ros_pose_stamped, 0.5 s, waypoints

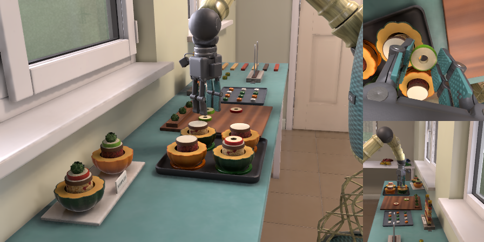R 636 113 114, -1 0 -100, -68 -73 1, 42. Camera 571 1182 431, 12 -94 -32, -99 -12 -4
pose: {position: {x: 0.6364, y: 0.1132, z: 0.1143}, orientation: {x: 0.930, y: -0.368, z: -0.002, w: 0.003}}
gripper: {position: 0.0418}

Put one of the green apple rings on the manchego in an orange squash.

pose: {position: {x: 0.6666, y: 0.2276, z: 0.1148}, orientation: {x: 0.928, y: -0.373, z: 0.000, w: -0.001}}
gripper: {position: 0.0408}
